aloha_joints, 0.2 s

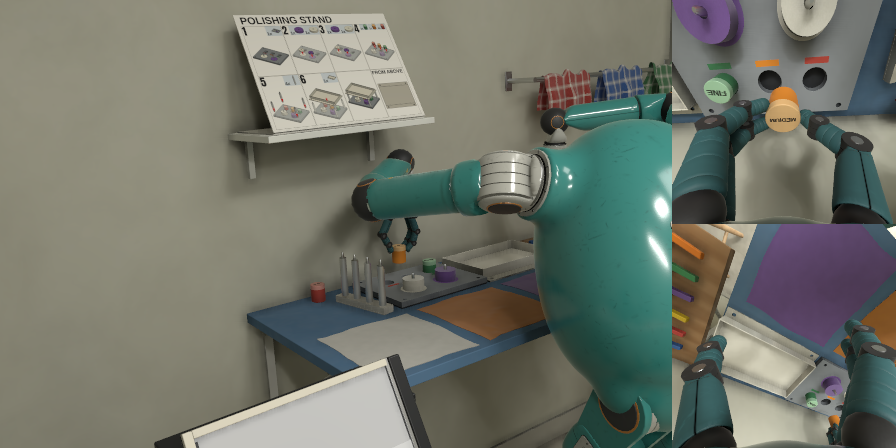R joints 111 69 -80 110 102 -86 -73, 464 -180 181, -1 0 -100, -73 68 1, 126, tips 0 -75 146, 12 74 147, -12 74 147. L joints 85 51 -50 79 -109 94 139, 614 215 108, 14 2 -99, -11 99 0, 30, tips 0 24 145, 12 -23 147, -12 -23 146. Torso joints 430. Base. Camera -974 928 558, 93 -31 -21, -33 -94 -7
[1.491, 0.890, -0.876, 1.385, -1.905, 1.643, 2.419, 0.24, 0.000, 0.024, 0.145, 0.012, -0.023, 0.147, -0.012, -0.023, 0.146, 1.932, 1.213, -1.390, 1.923, 1.785, -1.500, -1.267, 1.00, 0.000, -0.075, 0.146, 0.012, 0.074, 0.147, -0.012, 0.074, 0.147, 0.430, 0.000, 0.000, 0.000]

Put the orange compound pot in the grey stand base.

[1.483, 0.850, -0.892, 1.388, -1.924, 1.626, 2.448, 0.12, 0.000, 0.014, 0.142, 0.012, -0.015, 0.144, -0.012, -0.015, 0.144, 1.932, 1.212, -1.390, 1.923, 1.785, -1.499, -1.266, 1.00, 0.000, -0.075, 0.146, 0.012, 0.074, 0.147, -0.012, 0.074, 0.147, 0.430, 0.000, 0.000, 0.000]
